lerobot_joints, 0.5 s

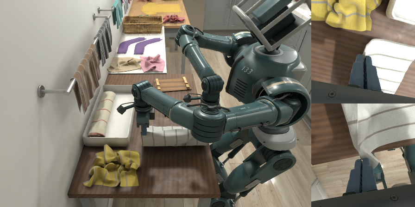R joints 110 -12 -97 98 -72 77 -73, 268 140 158, 1 0 -100, 0 -100 0, 1. L joints 102 30 -105 85 -79 82 -126, 518 139 137, 1 1 -100, 0 -100 -1, 2. Torso joints 355. Base. Camera 459 842 819, 1 -80 -61, -100 0 -2
{"right_j1.pos": 109.9, "right_j2.pos": -11.8, "right_j3.pos": -97.2, "right_j4.pos": 98.5, "right_j5.pos": -72.3, "right_j6.pos": 76.6, "right_j7.pos": -73.0, "right_grip.pos": 1, "left_j1.pos": 101.9, "left_j2.pos": 29.7, "left_j3.pos": -104.9, "left_j4.pos": 85.4, "left_j5.pos": -79.5, "left_j6.pos": 82.1, "left_j7.pos": -126.2, "left_grip.pos": 2, "t1.pos": 355.2, "forward.pos": 0.0, "left.pos": 0.0, "turn_left.pos": 0.0}

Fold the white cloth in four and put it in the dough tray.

{"right_j1.pos": 109.3, "right_j2.pos": -13.2, "right_j3.pos": -97.8, "right_j4.pos": 97.0, "right_j5.pos": -72.9, "right_j6.pos": 76.1, "right_j7.pos": -73.1, "right_grip.pos": 0, "left_j1.pos": 101.4, "left_j2.pos": 30.6, "left_j3.pos": -105.2, "left_j4.pos": 85.8, "left_j5.pos": -80.0, "left_j6.pos": 81.5, "left_j7.pos": -126.8, "left_grip.pos": 0, "t1.pos": 355.2, "forward.pos": 0.0, "left.pos": 0.0, "turn_left.pos": 0.0}
